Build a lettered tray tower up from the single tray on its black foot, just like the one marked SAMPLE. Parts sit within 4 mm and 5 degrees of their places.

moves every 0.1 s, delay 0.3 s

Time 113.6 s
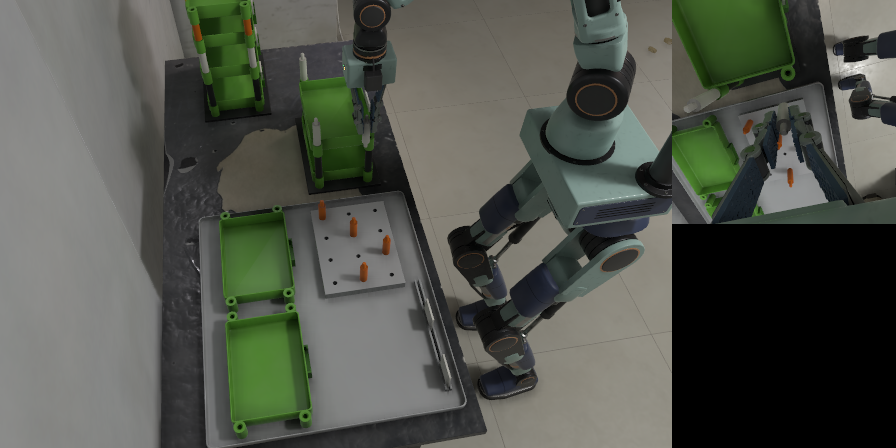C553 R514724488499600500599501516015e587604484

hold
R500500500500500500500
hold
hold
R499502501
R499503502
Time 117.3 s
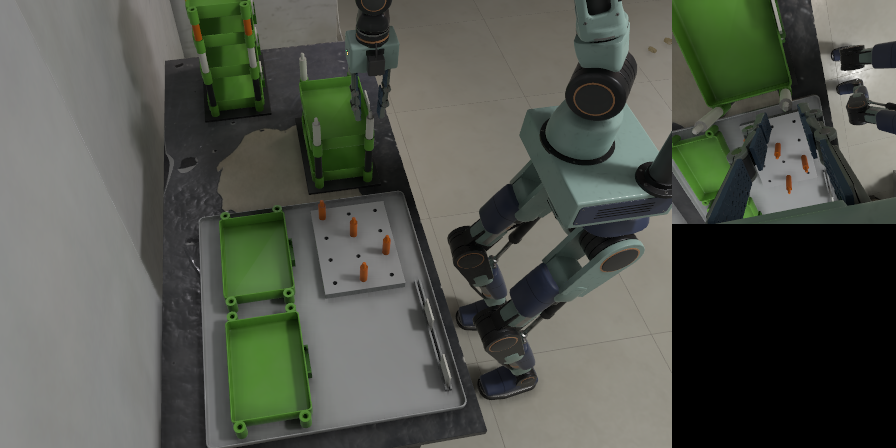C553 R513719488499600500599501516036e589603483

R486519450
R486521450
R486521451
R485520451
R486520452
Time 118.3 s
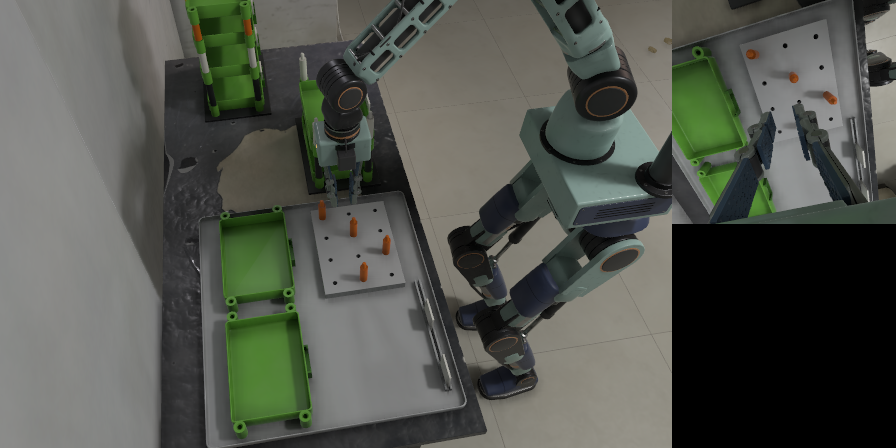C553 R498736436501600501599499515026e564617468

R486520452
R486520451
R486520451
R486520451
R486520451
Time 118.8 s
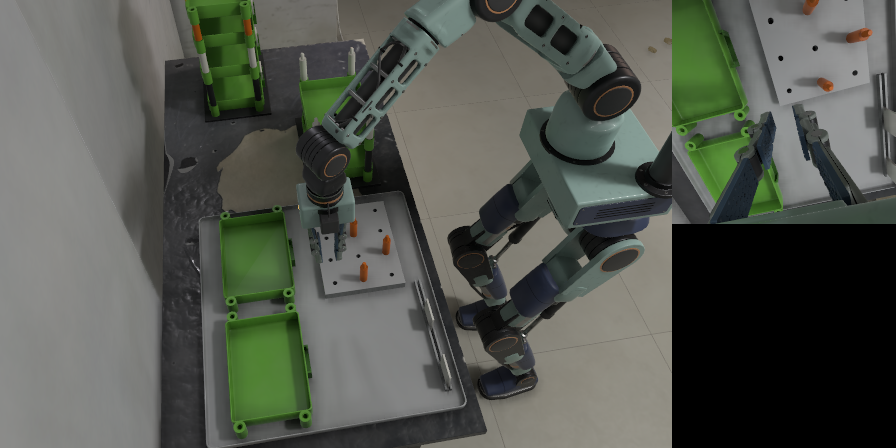C553 R491747409501600501599499515026e552631452

R486520451
R486520453
R487521455
R490521464
R494519479
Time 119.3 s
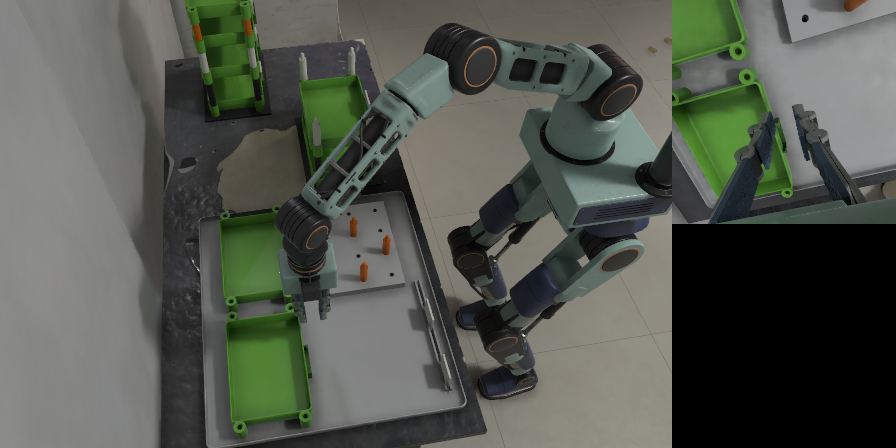C553 R484758383501600501599499515026e545653434

R496513491
hold
hold
hold
hold
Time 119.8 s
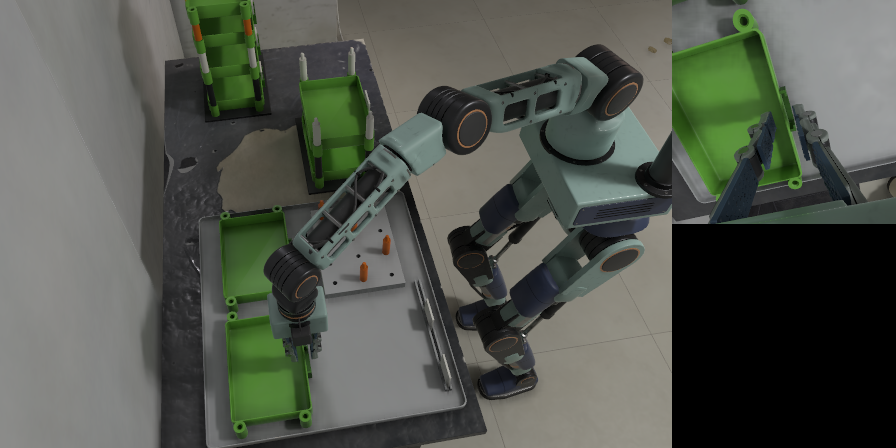C553 R481767372501600501599499516026e544668426

R500507500
R501513500
R501518500
R500517500
R500514500
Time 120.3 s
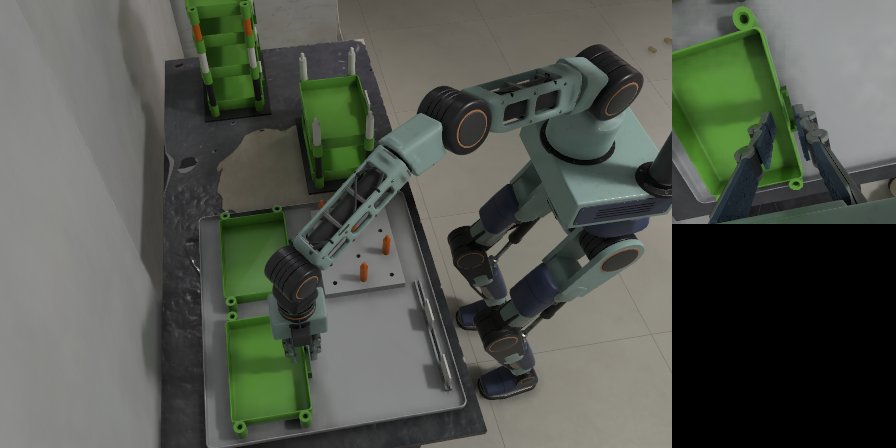C553 R481769372500600500599500516026e544669426

R500509500
R500504500
hold
hold
R500500500500500500474
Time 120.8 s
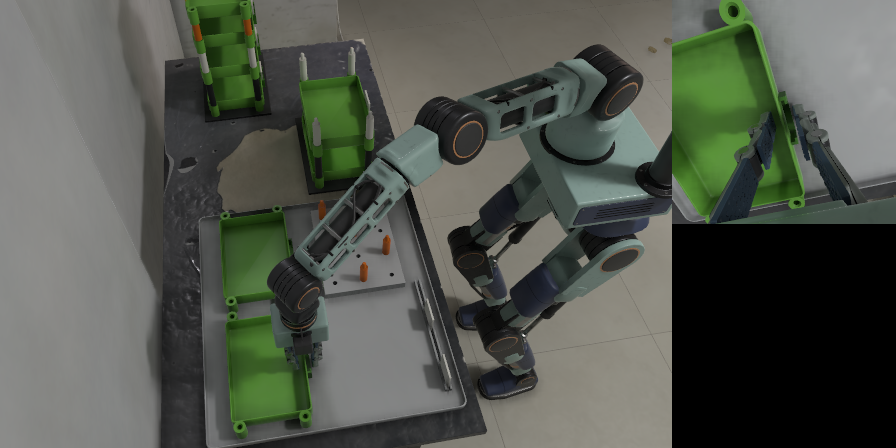C553 R481775372500600500599500516026e543673425

hold
hold
hold
hold
hold
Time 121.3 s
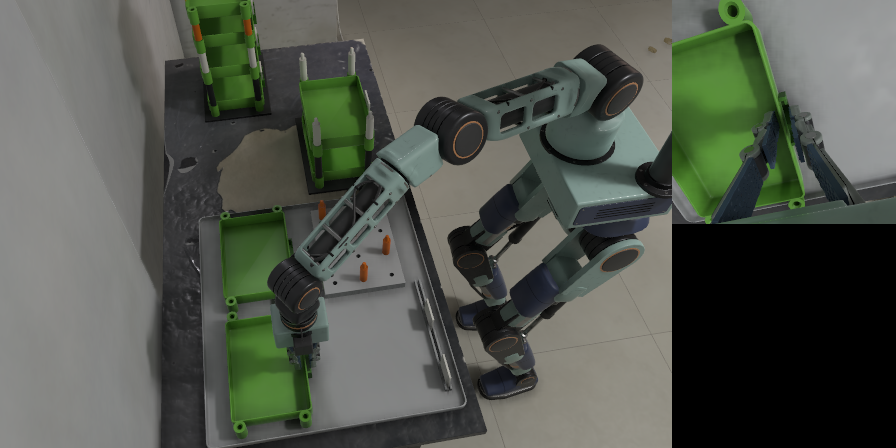C553 R481776372500600500599500516004e543673425

R500498500
R500490500
R500480501
R500468504
R502460510
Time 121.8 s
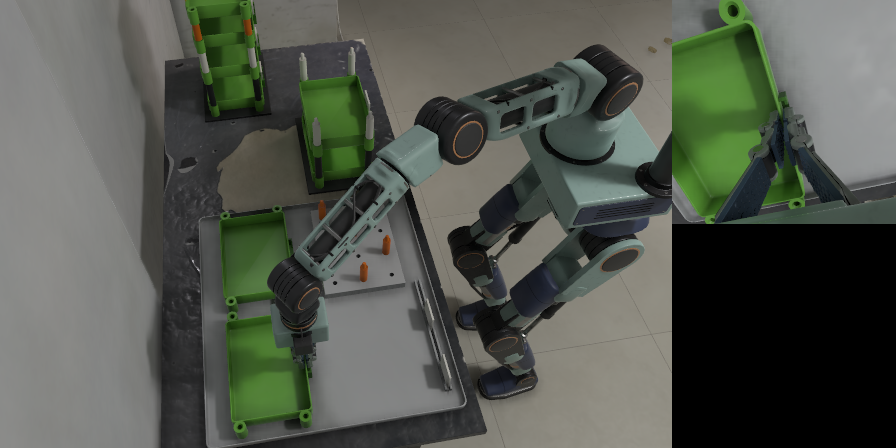C553 R481774372501600500599499516002e543672425

R504457519
R506459527
R507463533
R508467537500500500500
R509470540
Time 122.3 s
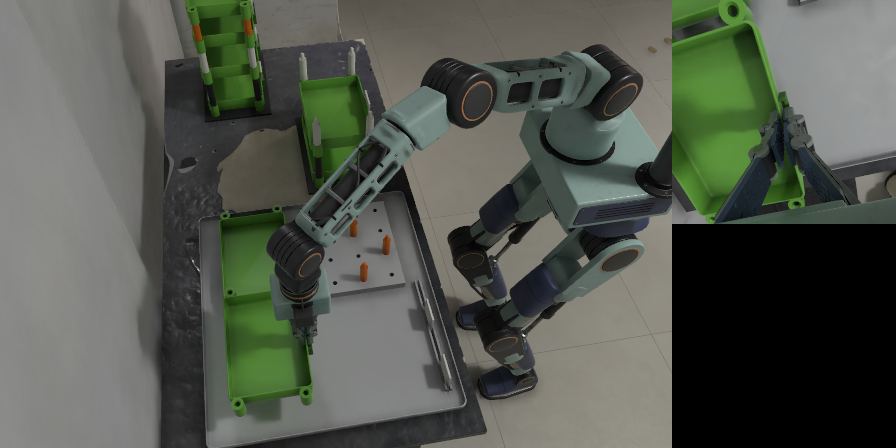C553 R483754380500600500599500516002e545653433

R510471542
R510474543
R510476543
R509477543
R509477544
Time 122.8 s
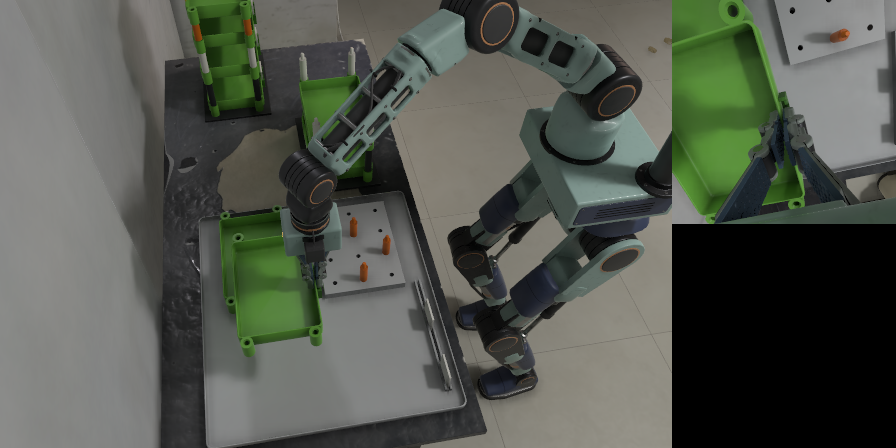C553 R487738401500600500599501516002e552631449

R510479545
R510480545
R510480546
R510481545
R510482546
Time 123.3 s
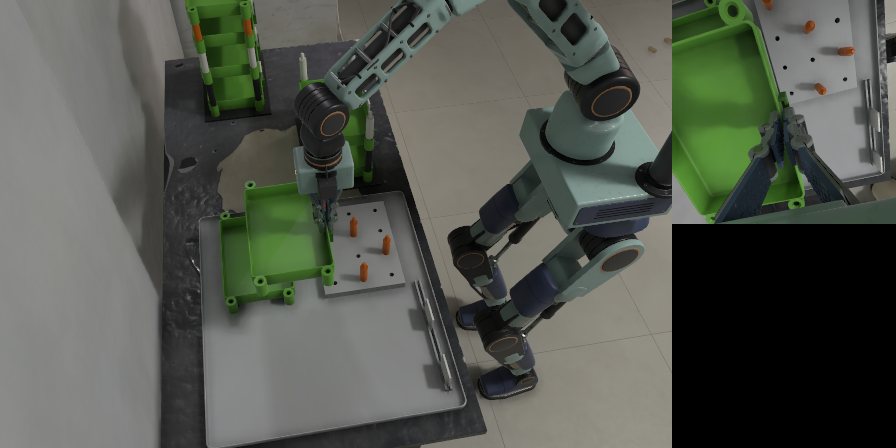C553 R493727426500600499599500516002e563618463

R510482546
R510482545
R511483546
R511484546
R510484546
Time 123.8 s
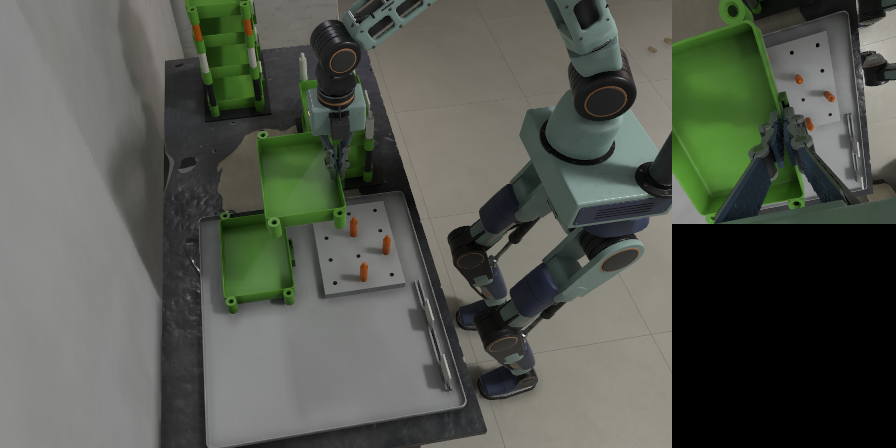C553 R498717450499600500599501516002e575609473

R510485546
R510485547
R511486548
R511488547
R510490547500500499500
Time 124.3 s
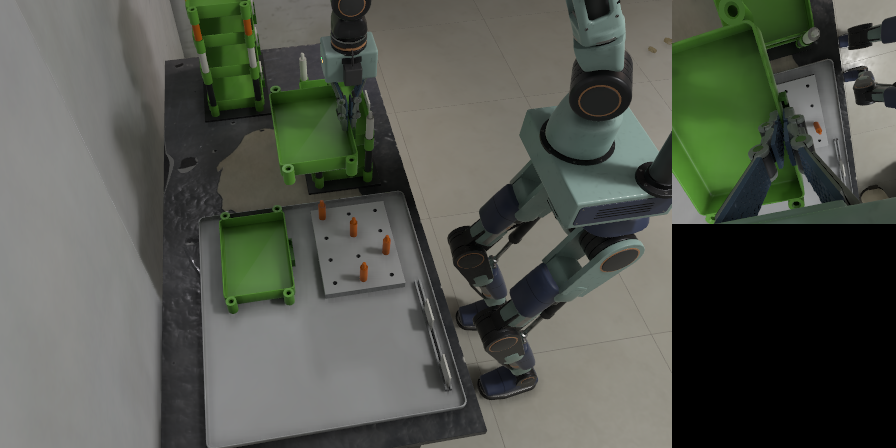C553 R503709476499600500599501516002e585604480

R510492548
R510495548
R511498548
R510505545
R509512541
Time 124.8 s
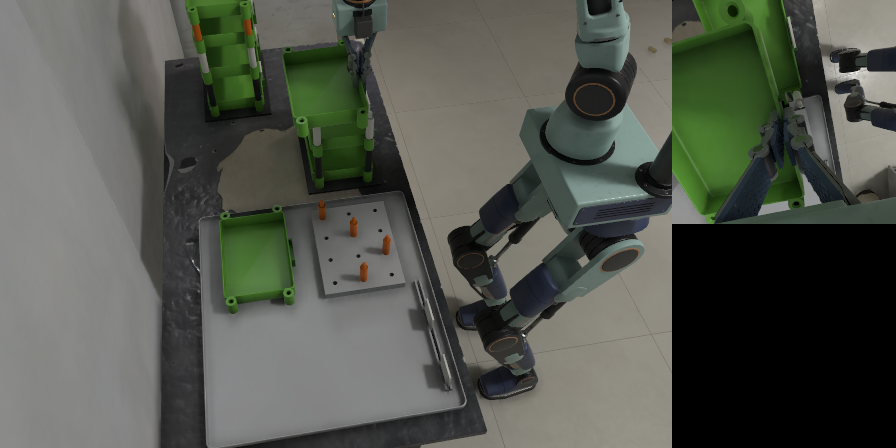C553 R509704502501600499599500516002e590603485

R507519532
R505524521
R502522511
R500515504
R500507501
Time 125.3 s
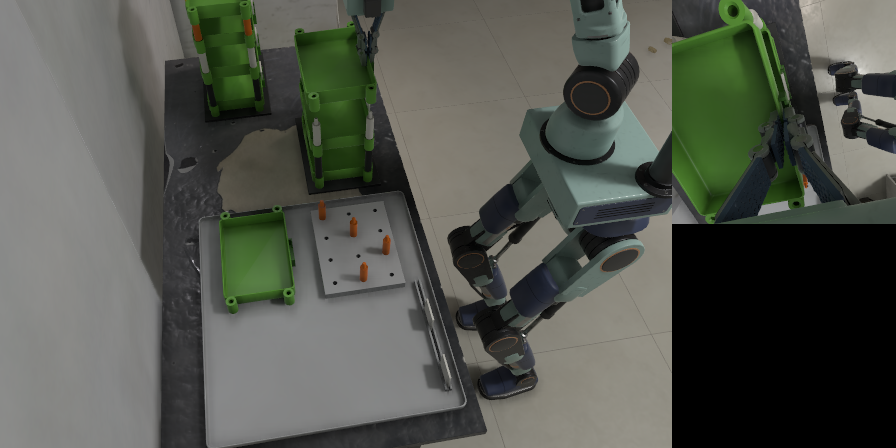C553 R513712522501600500599500516002e588606492

hold
hold
hold
R500500499500500501500
R500502499500500502500
R500503500501500502500
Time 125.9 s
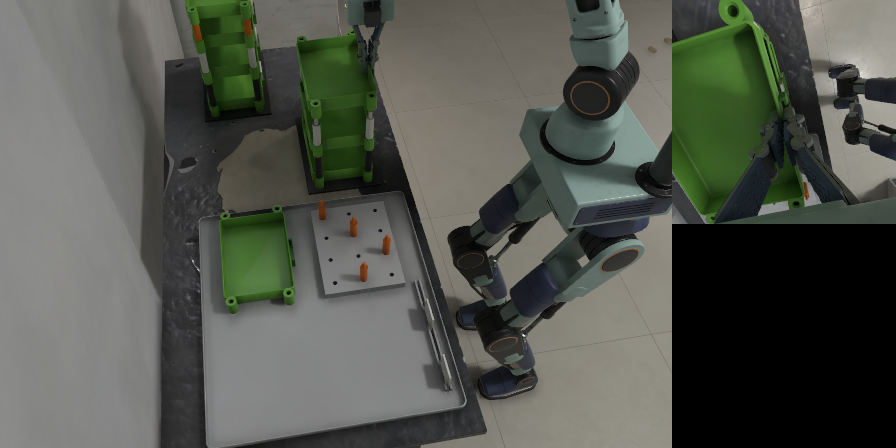C553 R514716523500600500599500516002e586607493

R500503500
R499504500500500501500
R500504500
R500504500
R500504500
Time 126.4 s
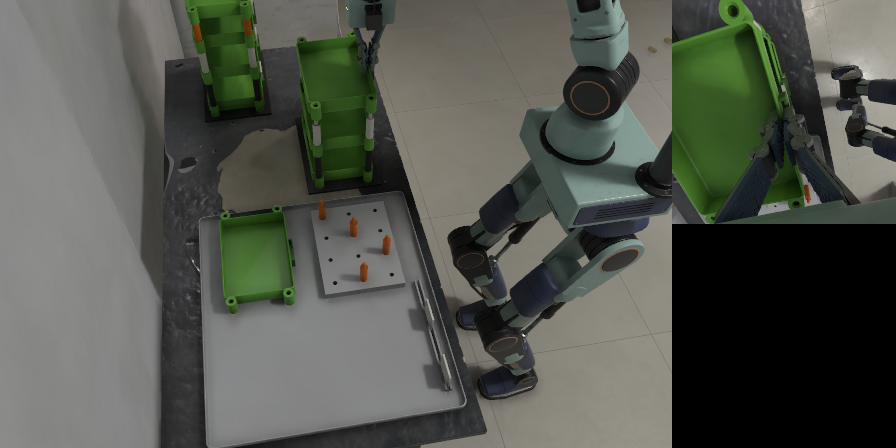C553 R513718523499600501599501516002e587607493

R500505500
R500505500
R500504500
R500504499
R500505499
